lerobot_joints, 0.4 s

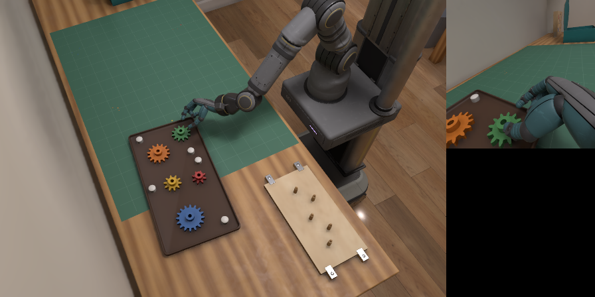R joints -17 23 -11 124 66 -37 32, 559 -50 53, 79 10 -61, 12 -99 0, 17, tips 13 19 104, 13 60 105, 5 37 61. Torso joints 446. Base. Camera 784 670 1010, -24 -50 -83, -89 45 -1
{"j1.pos": -16.7, "j2.pos": 22.6, "j3.pos": -11.3, "j4.pos": 123.9, "j5.pos": 66.5, "j6.pos": -37.0, "j7.pos": 32.2, "grip.pos": 21, "thumb_x.pos": 13.3, "thumb_y.pos": 18.7, "thumb_z.pos": 104.1, "index_x.pos": 13.3, "index_y.pos": 60.2, "index_z.pos": 105.0, "middle_x.pos": 5.3, "middle_y.pos": 36.5, "middle_z.pos": 61.4, "t1.pos": 445.9, "forward.pos": 0.0, "left.pos": 0.0, "turn_left.pos": 0.0}

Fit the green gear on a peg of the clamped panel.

{"j1.pos": -16.6, "j2.pos": 24.2, "j3.pos": -11.2, "j4.pos": 123.0, "j5.pos": 66.0, "j6.pos": -37.3, "j7.pos": 33.2, "grip.pos": 25, "thumb_x.pos": 12.4, "thumb_y.pos": 16.5, "thumb_z.pos": 104.9, "index_x.pos": 12.4, "index_y.pos": 62.4, "index_z.pos": 105.7, "middle_x.pos": 5.3, "middle_y.pos": 36.5, "middle_z.pos": 61.6, "t1.pos": 445.9, "forward.pos": 0.0, "left.pos": 0.0, "turn_left.pos": 0.0}
